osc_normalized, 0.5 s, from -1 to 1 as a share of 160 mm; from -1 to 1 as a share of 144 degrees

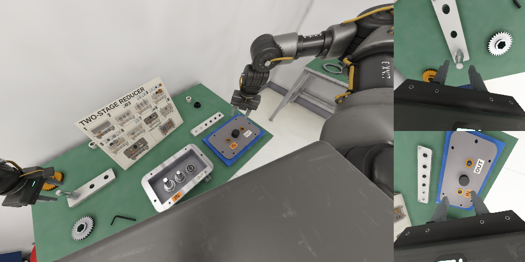R 431 -380 187, 0 0 -100, -68 -73 0, 52. L 410 434 125, 1 0 -100, -98 22 -1, 46. Base. Camera 116 -28 666, 53 -22 -82, -38 -92 0

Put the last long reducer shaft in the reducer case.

[0.000, 0.000, 0.000, 0.000, 0.000, 0.000, 0.06, 0.003, 0.003, -0.314, 0.000, 0.000, 0.000, 0.17, 0.000, 0.000, 0.000]
